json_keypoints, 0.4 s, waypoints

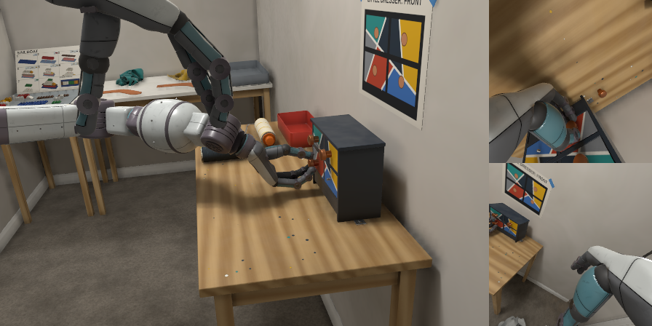R 687 -250 414, 0 0 -100, 100 0 0, 119, tips 21 -14 152, 30 130 154, 6 130 155. L 995 327 90, 100 0 1, -1 1 100, 14, tips 27 -42 153, 34 -78 154, 8 -75 154. Base. Camera 749 -716 536, 7 92 -38, 99 -10 -7
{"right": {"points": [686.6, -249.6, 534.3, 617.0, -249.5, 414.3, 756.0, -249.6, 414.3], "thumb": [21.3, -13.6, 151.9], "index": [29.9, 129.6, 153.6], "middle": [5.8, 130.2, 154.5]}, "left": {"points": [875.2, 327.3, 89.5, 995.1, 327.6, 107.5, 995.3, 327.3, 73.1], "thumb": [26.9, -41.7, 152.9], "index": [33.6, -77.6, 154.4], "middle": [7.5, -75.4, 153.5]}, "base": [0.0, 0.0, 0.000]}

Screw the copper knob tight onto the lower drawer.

{"right": {"points": [687.3, -249.4, 533.9, 617.7, -249.3, 414.0, 756.7, -249.3, 413.9], "thumb": [21.2, -13.5, 151.9]}, "left": {"points": [875.9, 327.2, 88.4, 996.0, 325.2, 97.7, 995.9, 331.5, 78.7], "thumb": [17.9, -60.8, 145.9], "index": [32.2, -67.3, 151.1], "middle": [8.0, -68.6, 150.7]}}
